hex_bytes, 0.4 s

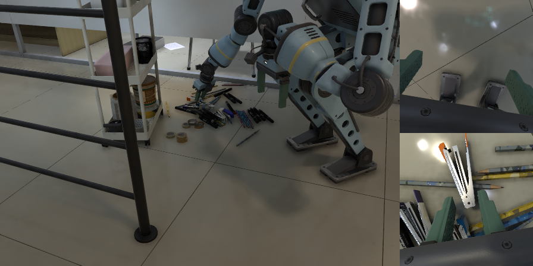R -34 776 1735, -27 91 31, 73 -2 68, 31. L 190 449 996, 0 100 0, -35 0 94, 110. Camera 812, -2 49 87, 100 4 0

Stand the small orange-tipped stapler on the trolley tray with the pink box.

7E87FF83C8008007FFB8E8007FF8008008007FF000
